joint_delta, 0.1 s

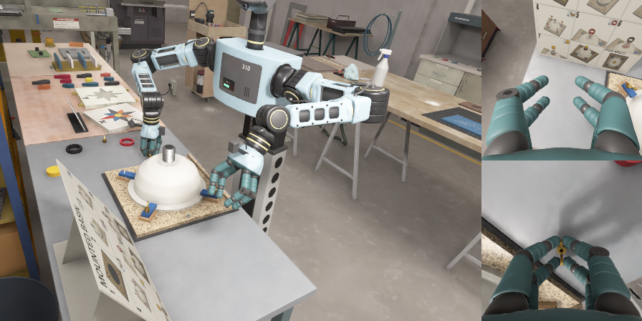R joints 60 57 -85 122 -115 82 32, 369 -186 22, 0 0 -100, -83 -56 0, 1, tips 19 -9 131, 19 8 132, -19 9 131, -19 -9 131. L joints -37 103 36 110 -102 52 -55, 555 383 231, 61 -1 -79, -1 -100 0, 38, tips 18 27 131, 19 -27 131, -19 -27 131, -19 27 130. Torso joints 772. Base. Camera 1048 807 712, -68 -54 -50, -67 73 13

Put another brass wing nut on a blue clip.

R523501507521521524440499t500501499i500497498m500498500r500501500 L500500500500500500500499t500500500i500500500m500500500r500500500 B500500500
